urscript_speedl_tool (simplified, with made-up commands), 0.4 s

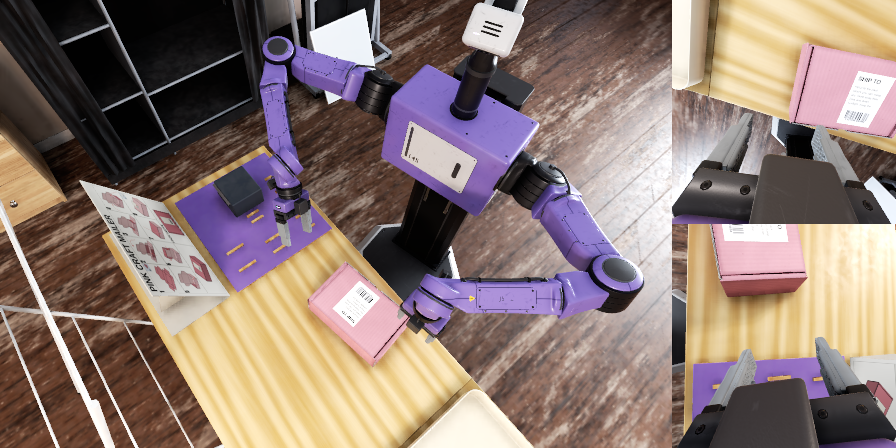R -91 1037 557, 11 85 -52, -64 -34 -69, 75. L 213 994 288, -1 100 1, -73 -1 68, 75. Base. Camera 2000, 2 87 50, 100 -2 0

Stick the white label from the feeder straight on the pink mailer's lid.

right: speedl(in_tool([0.000, 0.000, 0.000, 0.00, 0.00, 0.00]), a=5)
right: rq_move(51)
left: speedl(in_tool([-0.001, -0.003, 0.000, 0.00, 0.00, 0.00]), a=5)
left: rq_move(52)
set_base([0.000, 0.000, 0.000])
